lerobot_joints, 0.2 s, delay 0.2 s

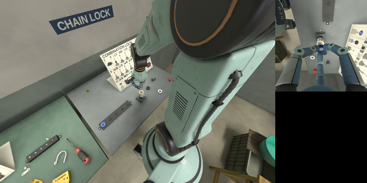R joints 24 -2 130 5 46 3, 293 -126 179, 0 1 -100, 86 -50 -1, 17, tips 0 -14 146, 16 6 146, -17 6 146. Torso joints 282. Base. Camera 23 158 672, 41 -41 -82, -71 -71 0
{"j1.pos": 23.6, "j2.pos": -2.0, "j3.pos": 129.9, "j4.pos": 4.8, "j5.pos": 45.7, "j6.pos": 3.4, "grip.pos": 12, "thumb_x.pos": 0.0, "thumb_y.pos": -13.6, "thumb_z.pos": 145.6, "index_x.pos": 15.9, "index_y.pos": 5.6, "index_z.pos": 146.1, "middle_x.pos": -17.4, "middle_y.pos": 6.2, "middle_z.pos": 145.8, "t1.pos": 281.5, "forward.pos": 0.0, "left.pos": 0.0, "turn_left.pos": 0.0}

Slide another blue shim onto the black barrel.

{"j1.pos": 26.8, "j2.pos": -1.4, "j3.pos": 128.8, "j4.pos": 4.4, "j5.pos": 46.1, "j6.pos": -0.3, "grip.pos": 1, "thumb_x.pos": 0.0, "thumb_y.pos": -6.0, "thumb_z.pos": 141.8, "index_x.pos": 1.2, "index_y.pos": 1.1, "index_z.pos": 138.9, "middle_x.pos": -3.3, "middle_y.pos": 1.6, "middle_z.pos": 138.9, "t1.pos": 281.5, "forward.pos": 0.1, "left.pos": 0.0, "turn_left.pos": 0.0}
